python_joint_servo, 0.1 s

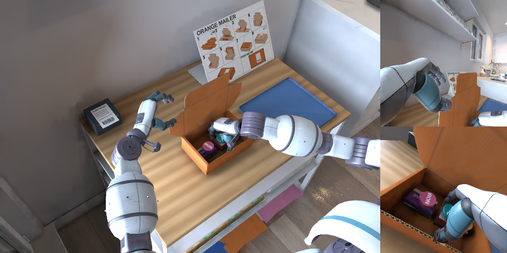R joints 43 23 -44 107 8 -83 48, 670 -36 822, 0 1 -100, 100 -1 0, 74, tips 21 11 153, 30 105 154, 6 105 154. L joints 54 47 -38 91 126 -34 -32, 770 147 1062, 8 -83 -55, -76 31 -58, 55, tips 21 -21 153, 30 -95 155, 6 -96 154. Torso joints 518. Base. Camera 102 578 1996, 48 -38 -79, -61 -80 1
right.servo_j([0.758, 0.393, -0.771, 1.863, 0.139, -1.449, 0.832])
right.gripper.move(0.074)
right.move_thumb(0.021, 0.011, 0.153)
right.move_index(0.030, 0.105, 0.154)
right.move_middle(0.006, 0.105, 0.154)
left.servo_j([0.947, 0.814, -0.666, 1.592, 2.199, -0.600, -0.553])
left.gripper.move(0.055)
left.move_thumb(0.021, -0.021, 0.153)
left.move_index(0.030, -0.095, 0.155)
left.move_middle(0.006, -0.096, 0.154)
torso.move(0.518)
base.move(0.000, 0.000, 0.000)

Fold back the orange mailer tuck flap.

right.servo_j([0.754, 0.393, -0.775, 1.845, 0.137, -1.437, 0.831])
right.gripper.move(0.075)
right.move_thumb(0.022, 0.011, 0.153)
right.move_index(0.029, 0.105, 0.154)
right.move_middle(0.007, 0.108, 0.156)
left.servo_j([0.967, 0.797, -0.692, 1.600, 2.168, -0.573, -0.522])
left.move_thumb(0.021, -0.020, 0.153)
left.move_index(0.030, -0.096, 0.155)
left.move_middle(0.006, -0.096, 0.155)
torso.move(0.517)
